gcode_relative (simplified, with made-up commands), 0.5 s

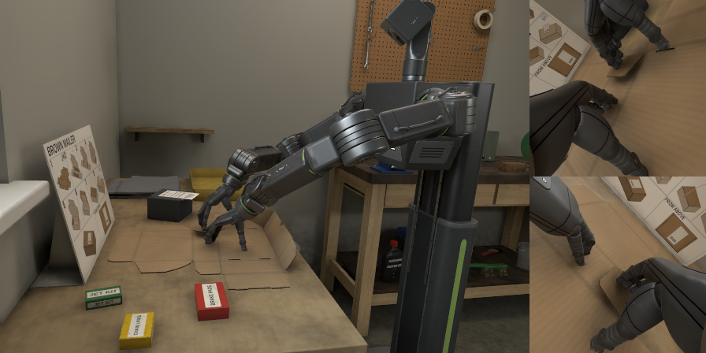R 585 -76 832, -8 6 -99, 98 16 -7, 75, tips 12 -4 105, 18 83 106, 3 83 105, -11 83 102, -23 81 89. L 571 31 813, 4 -3 -100, -79 61 -5, 81, tips 13 11 103, 18 -89 104, 3 -90 105, -11 -90 102, -24 -88 86. Base. Camera 716 1017 1221, -23 -95 -21, -97 22 5

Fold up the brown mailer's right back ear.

T1 G91 G1 X-19.9 Y-46.9 Z72.6 A0.3 B-1.8 C3.7 S74.7
T1 M100 (index) -0.9 0.1 -0.1
T2 G91 G1 X0.0 Y0.0 Z0.0 A0.0 B0.0 C0.0 S72.8
T2 M100 (thumb) -0.7 -1.6 -0.7
